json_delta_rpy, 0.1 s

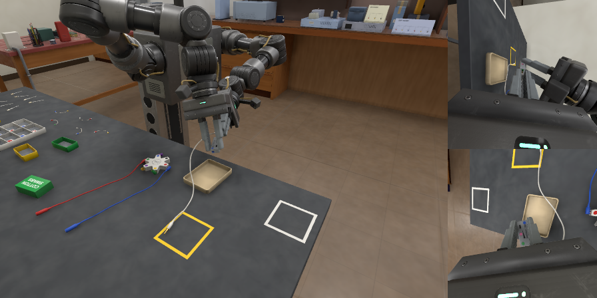R 555 -426 99, 40 -26 -88, -87 -41 -28, 21. L 531 -358 104, 46 -87 -19, -16 -29 94, 7. Camera 900 -854 440, -50 68 -54, 81 59 0

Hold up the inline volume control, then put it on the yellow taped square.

{"right": {"grip": 0.00}, "left": {"position": {"x": 0.8, "y": -2.0, "z": -0.2}, "grip": 0.00}}
